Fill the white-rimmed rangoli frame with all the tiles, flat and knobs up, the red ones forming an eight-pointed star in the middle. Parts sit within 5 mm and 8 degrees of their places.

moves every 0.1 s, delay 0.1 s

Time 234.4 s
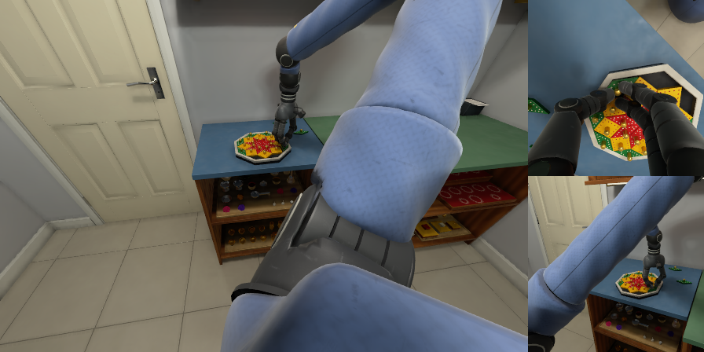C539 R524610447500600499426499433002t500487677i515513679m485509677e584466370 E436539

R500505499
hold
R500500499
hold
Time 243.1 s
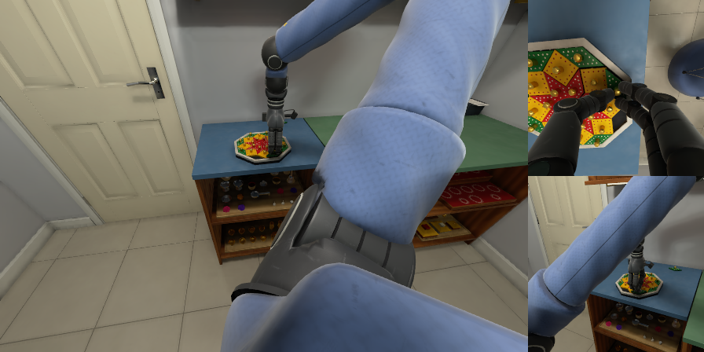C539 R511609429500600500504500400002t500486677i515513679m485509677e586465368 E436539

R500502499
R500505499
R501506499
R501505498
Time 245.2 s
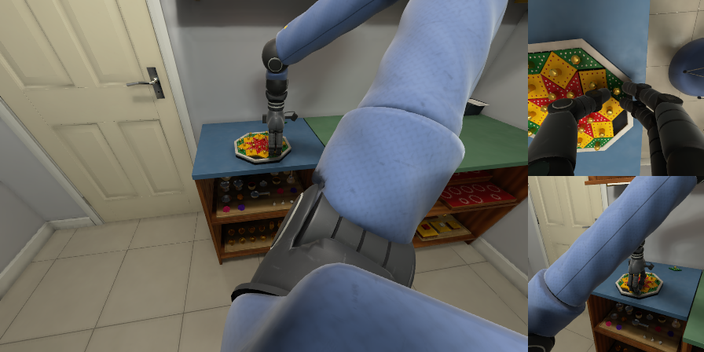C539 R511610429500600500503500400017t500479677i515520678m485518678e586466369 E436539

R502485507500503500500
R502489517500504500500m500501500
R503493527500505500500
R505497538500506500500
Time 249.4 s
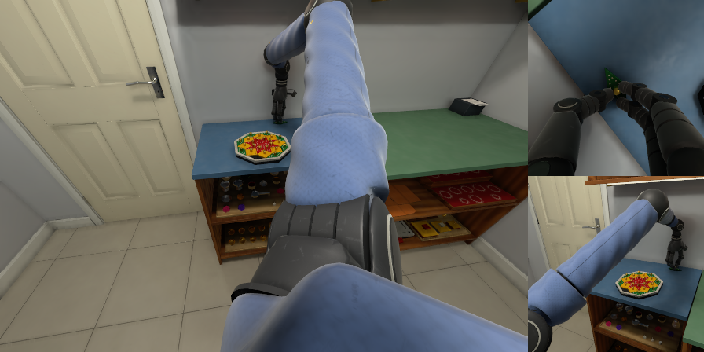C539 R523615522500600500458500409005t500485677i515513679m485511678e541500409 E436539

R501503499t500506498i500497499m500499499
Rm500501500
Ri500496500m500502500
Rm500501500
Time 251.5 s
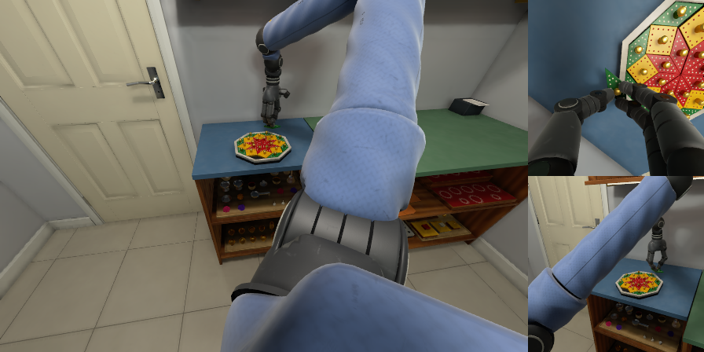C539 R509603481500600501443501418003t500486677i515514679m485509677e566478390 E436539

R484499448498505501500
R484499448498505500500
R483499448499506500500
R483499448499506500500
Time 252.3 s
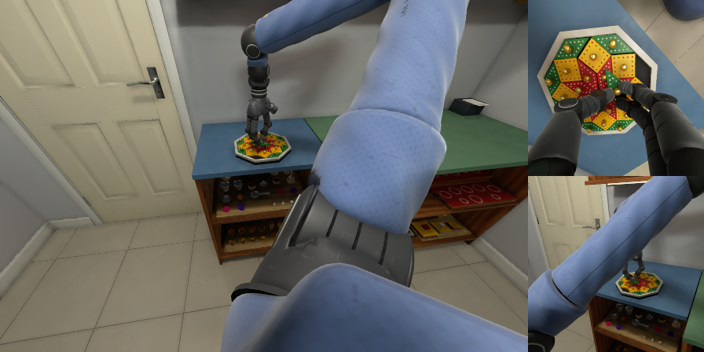C539 R495603438500600501431501428003t500486677i515514679m485509677e581475381 E436539

R492505475499504500500
R495509485499503500500
R497511492
R499509496
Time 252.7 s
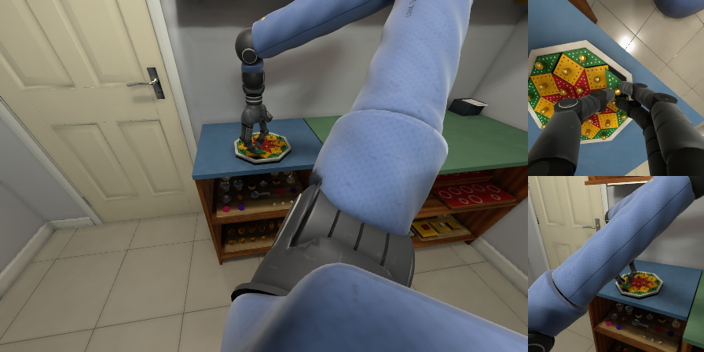C539 R492605428500600501426501432003t500486677i515514679m485509677e582476381 E436539

R500506498
hold
hold
R500498499
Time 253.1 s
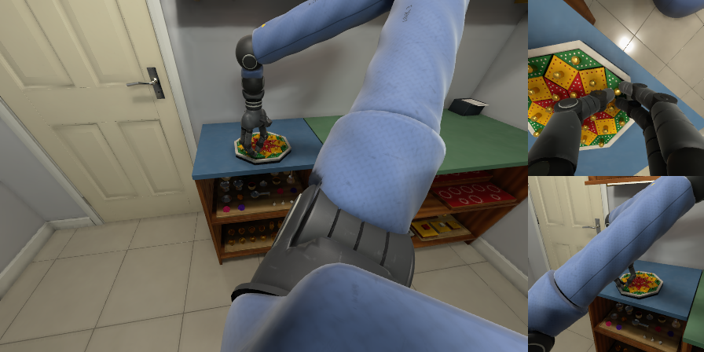C539 R491609427500600500426500432003t500486677i515514679m485509677e582478382 E436539

R501499499
hold
hold
hold
R501498498500498500500
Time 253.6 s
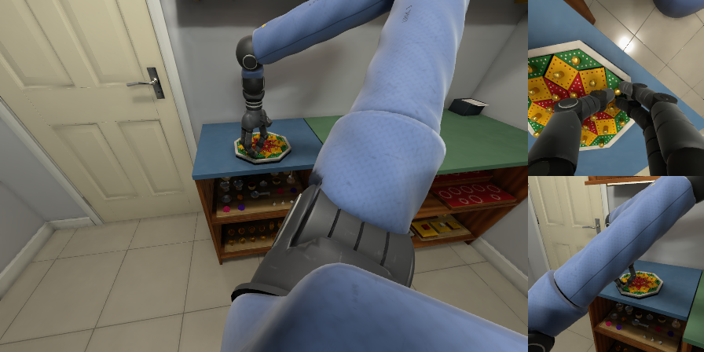C539 R491609427500600500426500432003t500486677i515514679m485509677e583478382 E436539

R502498498500497500500
R502499499500497500500
R501500499
R500502499
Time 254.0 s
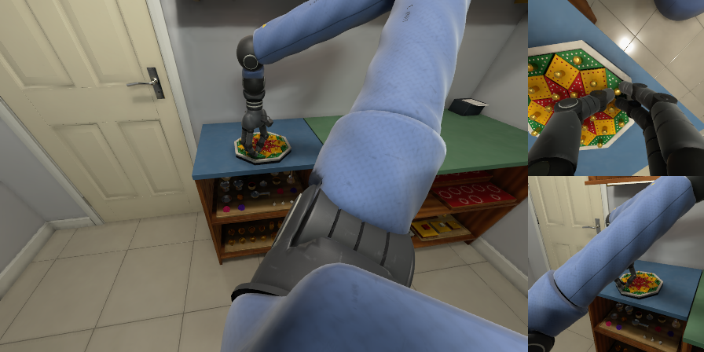C539 R492609427500600500429500430003t500486677i515514679m485509677e583478382 E436539

R500504499
R501506499
R501505499
R500502499
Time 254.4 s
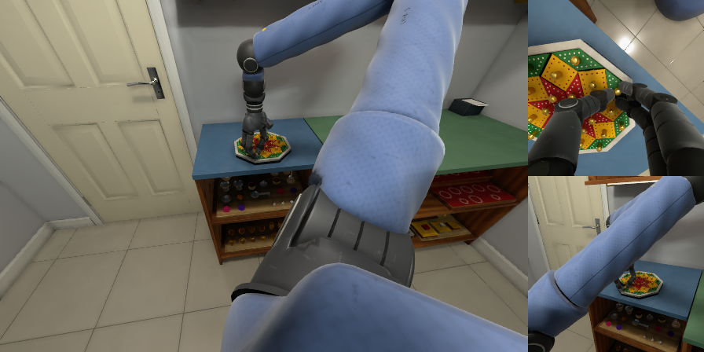C539 R492612427500600500429500430002t500487677i515514679m485509677e583479383 E436539

R500500498
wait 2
R500499499t500502499i500496499
Rt500501500i500499500
R500498499t500499500i500501500m500501500
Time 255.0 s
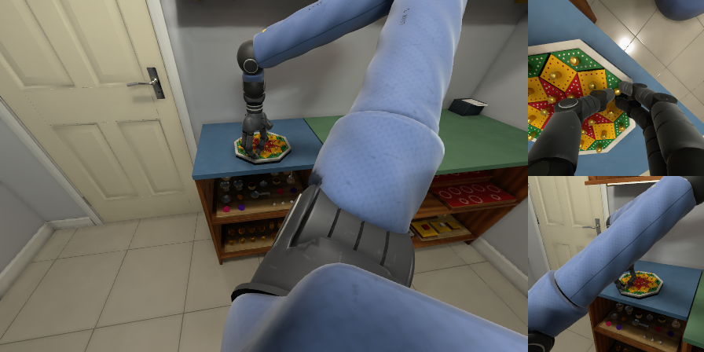C539 R492612427500600500429500430003t500486677i515513679m485509677e582480384 E436539

R500496499
R500492499t500498500i500502500m500502500
R501488498t500500499i500500499m500501500
R502484498t500495500i500505500m500506500
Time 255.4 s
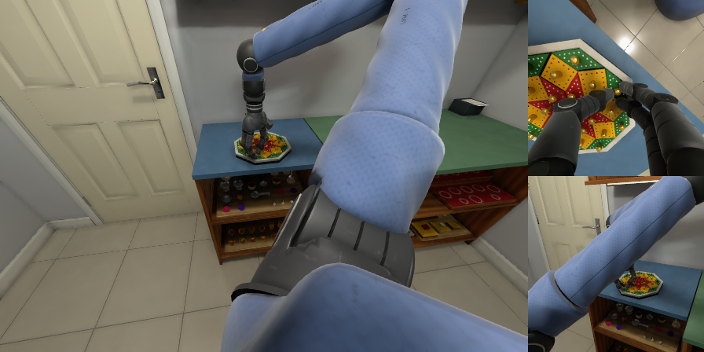C539 R492611427500600500429500430005t500485677i515515679m485510677e583479383 E436539

R504483498t500488500i500512500m500515501
R508488496t500480500i500520500m500522501
R512495495t500478499i500521499m500525500
R518497494t500484500
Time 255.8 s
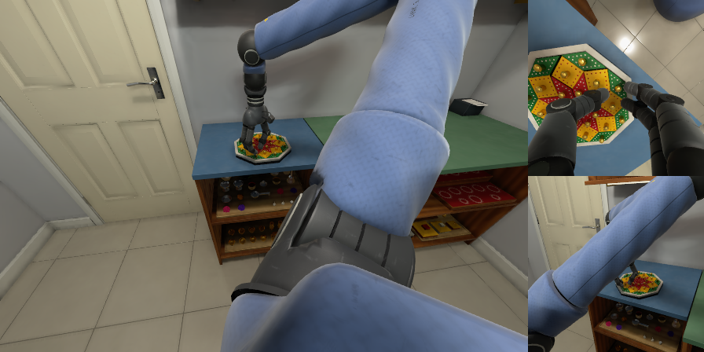C539 R494605426500600500429500430028t500474677i515525679m485523678e585476380 E436539

R522496492t500492500
R525494490e516493482
R527493490m500501500
R528492490
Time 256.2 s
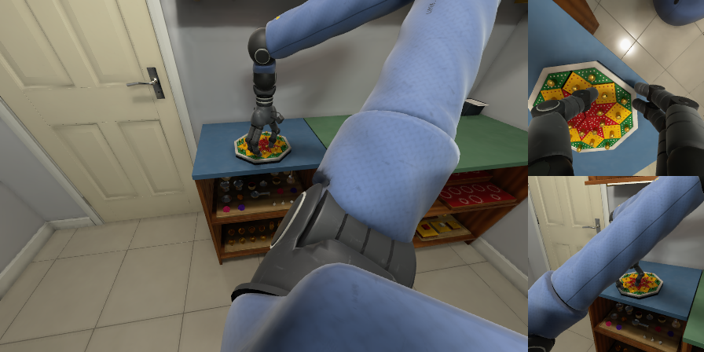C539 R502604423500600500429500430059t500458677i515540678m485540678e591474373 E436539

R527491491
R527490491
R528488490
R528486490
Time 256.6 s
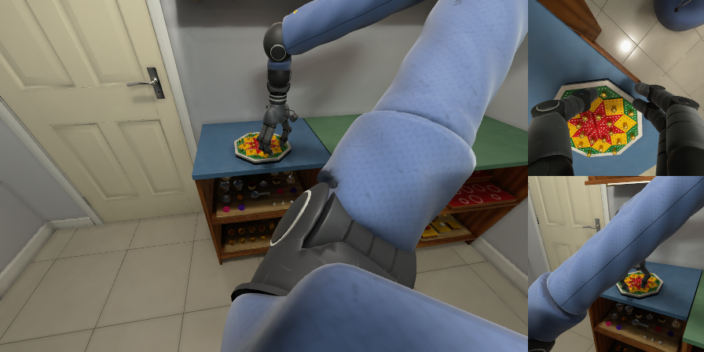C539 R513601420500600500429500430060t500458677i515540678m485540678e598470363 E436539

R528485490e521501479
R527485490e526511483
R526484491e529517485
R523485492e525519489
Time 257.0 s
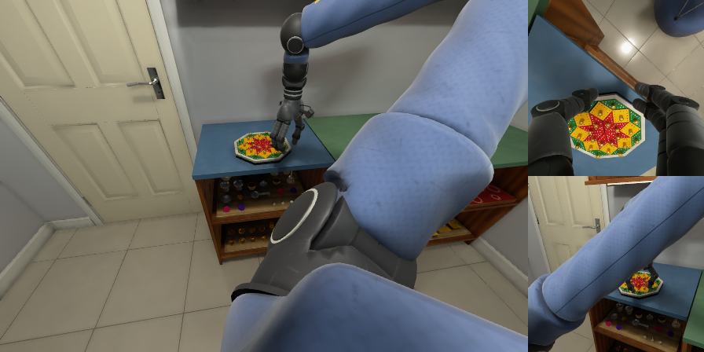C539 R525596416499600500429500430060t500458677i515540678m485540678e608470353 E436539

R518487494e517511491
R511491495
R506494497
R502497498
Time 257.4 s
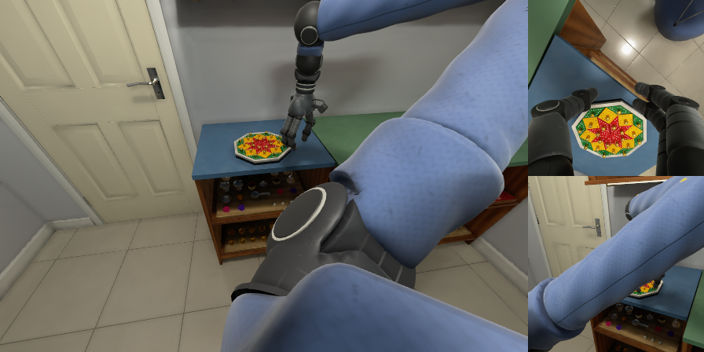C539 R533591414499600500429500430060t500458677i515540678m485540678e616475347 E436539

hold
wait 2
R500498499
R500498500
hold
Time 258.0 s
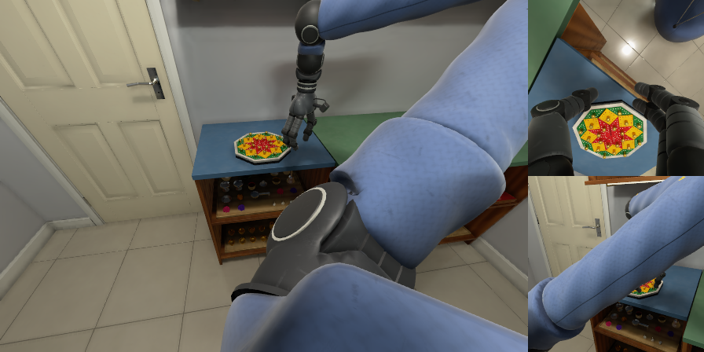C539 R534590414500600500429500430060t500458677i515540678m485540678e616474346 E436539

hold
hold
hold
hold
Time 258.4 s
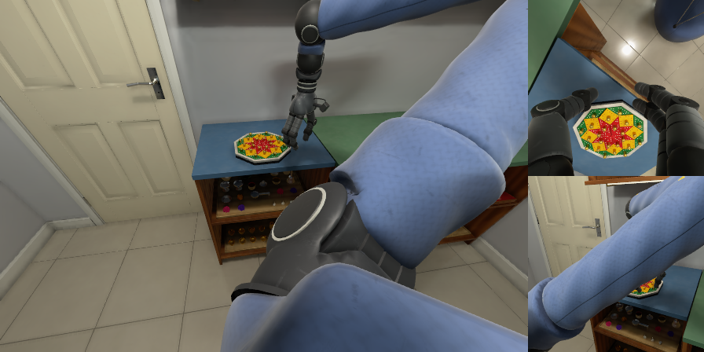C539 R534590414500600500429500430060t500458677i515540678m485540678e616474346 E436539

hold
hold
hold
hold
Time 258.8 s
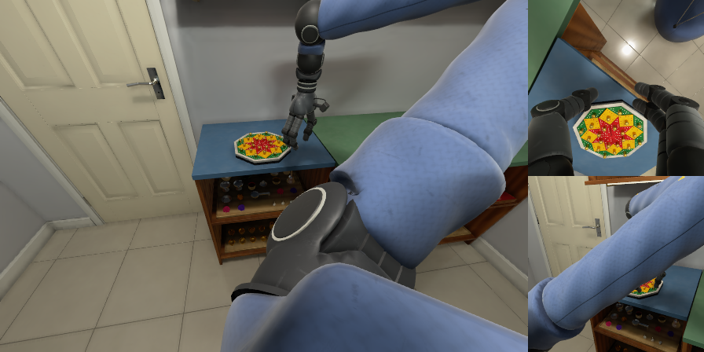C539 R534590414500600500429500430060t500458677i515540678m485540678e616474346 E436539

done
